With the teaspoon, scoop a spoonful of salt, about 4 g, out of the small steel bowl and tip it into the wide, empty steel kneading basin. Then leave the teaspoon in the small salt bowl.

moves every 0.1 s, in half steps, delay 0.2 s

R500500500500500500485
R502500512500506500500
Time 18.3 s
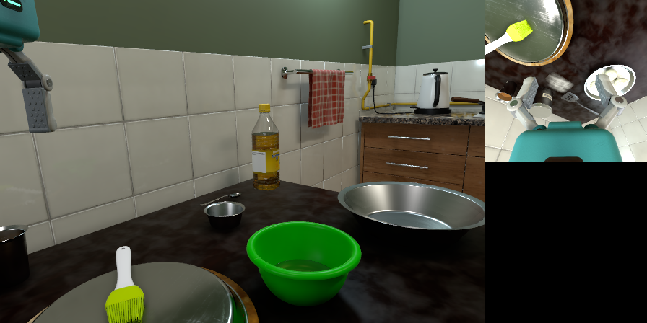C514 R462509298500600500502500400070e483460284

R503500533499514503500
R507500561500526506500
R508500588501540508500
R510498607499548509500
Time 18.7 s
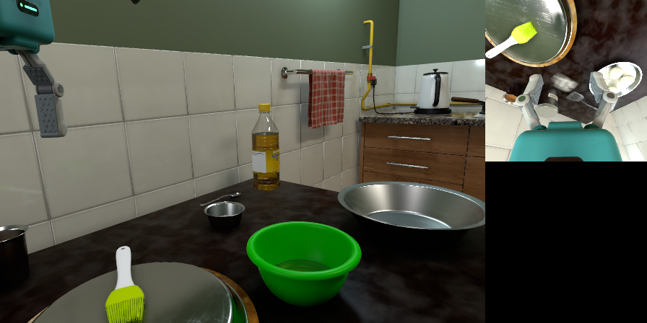C514 R463509305497600500492500400055e484460290

R512498617501552510500
R514498618503552509500
R514498618503554509500
R512498617503554509500
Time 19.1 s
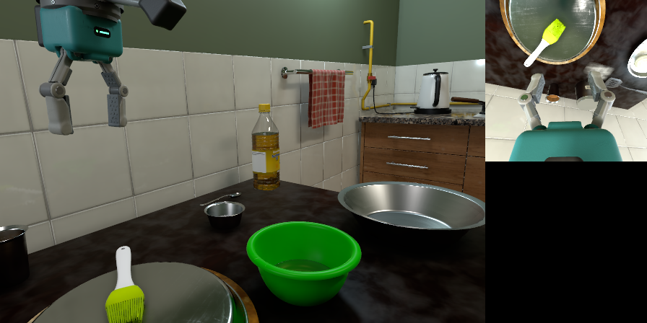C514 R465509330491600502455498410055e488460311

R512498617505554509500
R512496617507552508500
R512496617509552507500
R512496617509554507500
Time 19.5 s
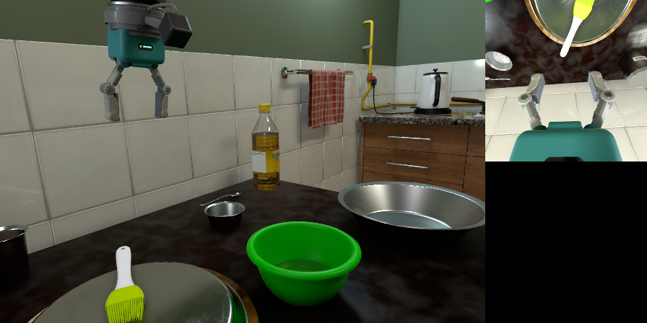C514 R468508355486599510424496435055e490460331

R509496616508554506500
R509496616508554506500
R509496616510552505500
R511494615511552502500
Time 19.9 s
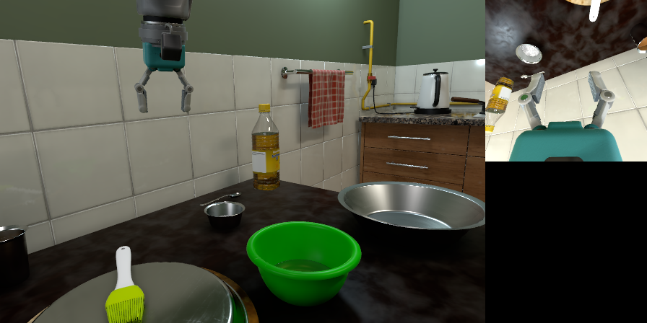C514 R470508381488597521405494470055e490460350

R509494616511554502500
R510494617511554502500
R510494617511554500500
R509494616511554500500
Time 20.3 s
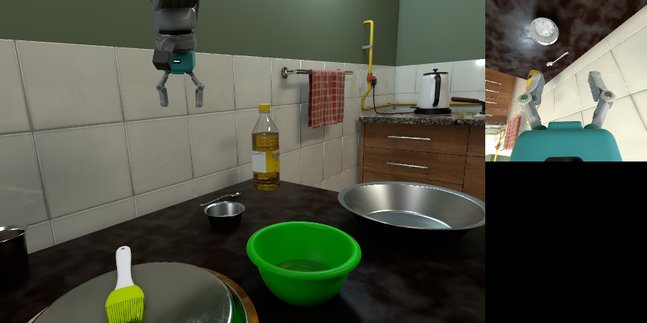C514 R472507406496595531401493510055e488460370

R509494616510552499500
R509492616511552496500
R507492616511554496500
R508492614509552497500
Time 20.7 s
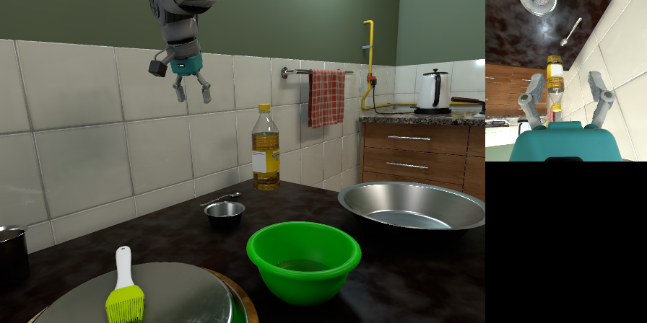C514 R474505432511592537412492547055e482460393

R509492609509550497500
R507492591507542495500
R504494564505530496500
R503496537503516497500
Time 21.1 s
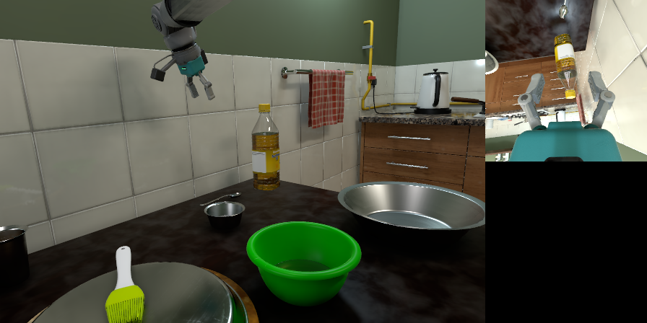C514 R475504455527590535435490575055e475460416

R503496514502506499500
R501498502
hold
hold
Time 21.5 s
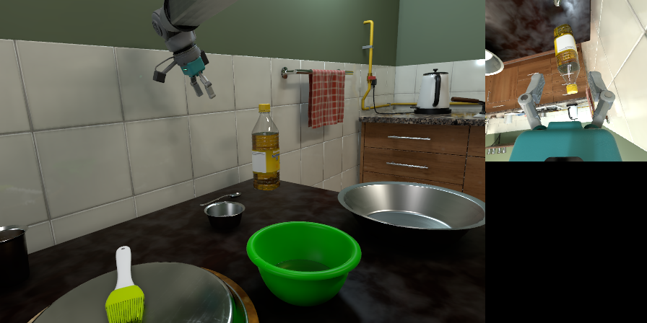C514 R476504460531589534441490580055e474460422

R500502500
R500508500e500510500
R500518500e498518501
R500528500e498528501
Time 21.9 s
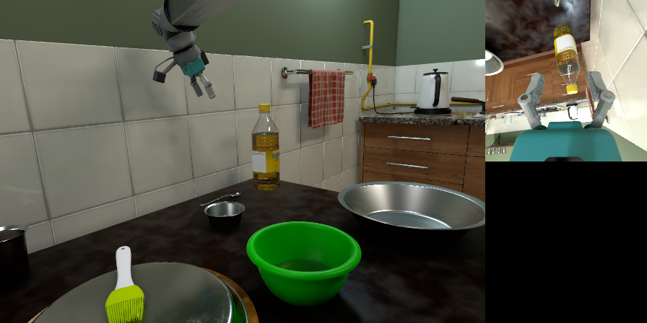C514 R476504460531589534440490580055e474461421

R499536498e498536501
R500544500e501540502
R500552500e501544504
R500556500e502544506
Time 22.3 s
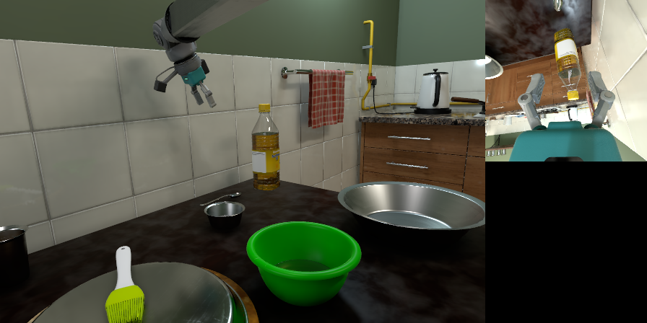C514 R476512459531589534440490580055e474469421

R500556500e501544504
R500556500e501544502
R500554500e500544500
R500552500e500544500
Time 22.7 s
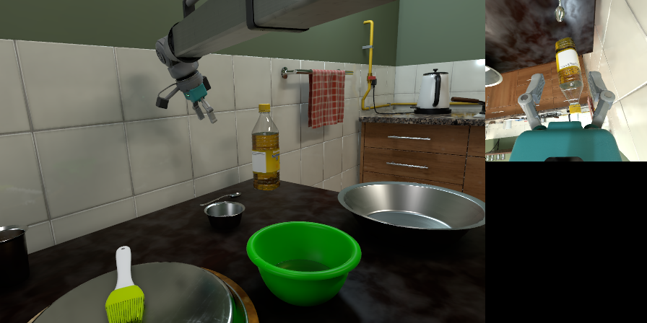C514 R476522460530589533440490580055e474479422

R500556500e500544500
R500556500e501544502
R500554500e500544500
R500554500e500544500
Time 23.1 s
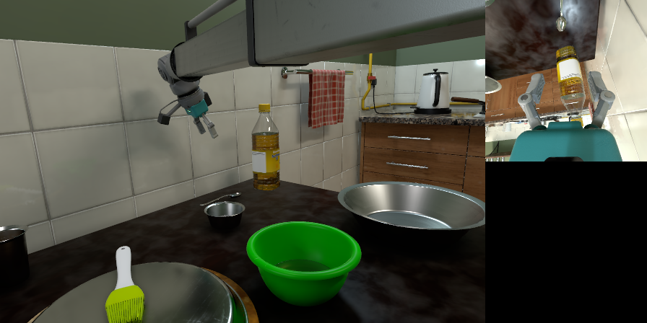C514 R476532460530590533440490580055e474489422

R500554500e500544500
R500554500e500544500
R500554500e500544500
R500556500e500544500
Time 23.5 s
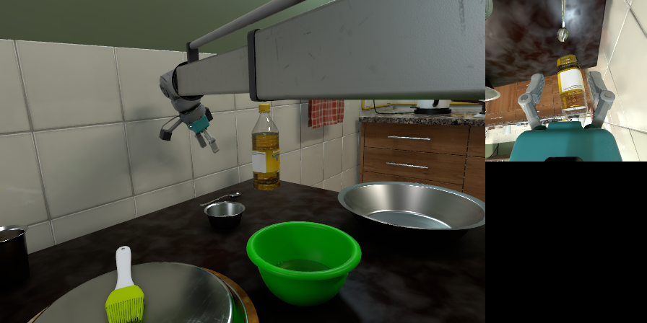C514 R476542460530589533440490580055e474499422

R500554500e500544500
R500554500e500544500
R499552498e500544500
R499552498e500544500
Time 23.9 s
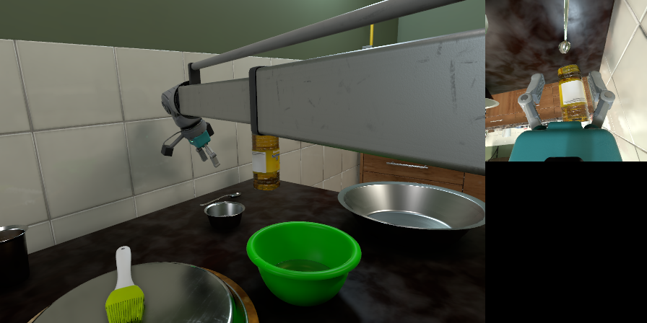C514 R476552460530589533440490580055e474509422

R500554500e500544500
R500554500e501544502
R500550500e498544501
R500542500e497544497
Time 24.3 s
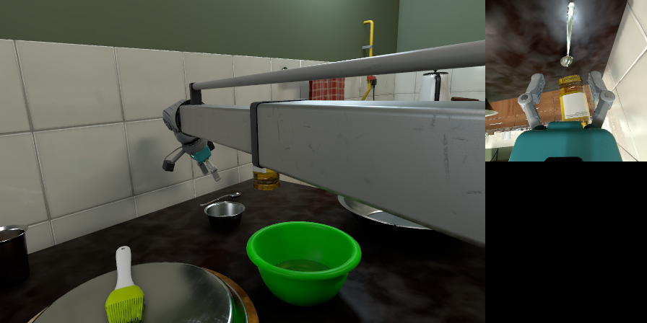C514 R476562460530589533440490580055e474519422

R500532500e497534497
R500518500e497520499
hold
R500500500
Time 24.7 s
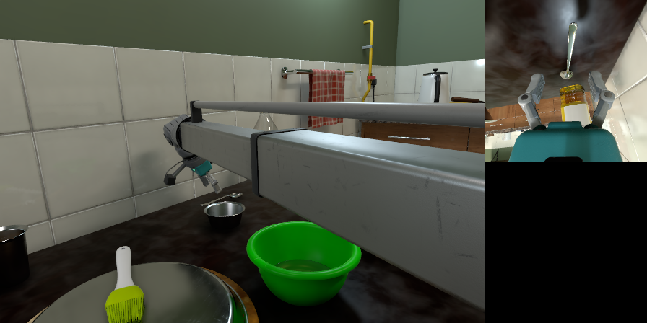C514 R476569460531589535440490580055e474526421

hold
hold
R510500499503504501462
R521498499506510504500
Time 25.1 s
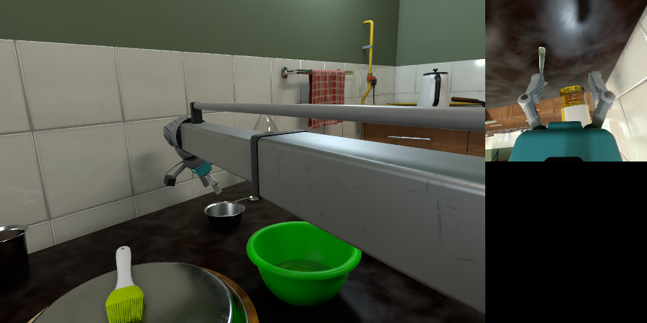C514 R476569460531589534440490580055e474526421

R535498498511518507500
R547496496513522508500
R554494496516524509500
R550492497515524507500
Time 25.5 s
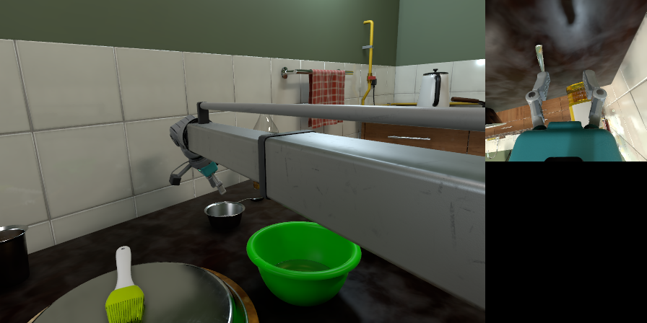C514 R483569459531588537451482585034e480526419

R537494497513518506500
R527496499508512504500
R515496499505506502500
R504498501
